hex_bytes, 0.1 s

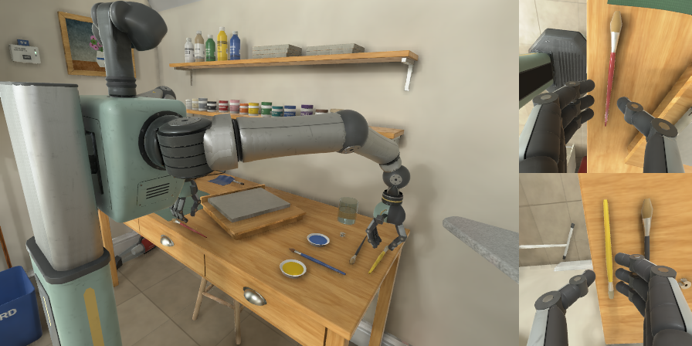R 430 478 783, 1 100 -1, -77 1 64, 27, tips 0 -23 144, 23 21 147, 0 21 147, -23 21 147. L -269 479 954, 0 100 0, 63 0 78, 31, tips 0 25 145, 23 -23 147, 0 -23 147, -23 -23 147. Base. Camera 551, 1 30 95, 100 -3 0

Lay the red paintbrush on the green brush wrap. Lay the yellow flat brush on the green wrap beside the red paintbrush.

7EB814841800800800C8A80080080080080080080080080080080080080680E844800800800C0F800800800800800800800800800800800800800800800
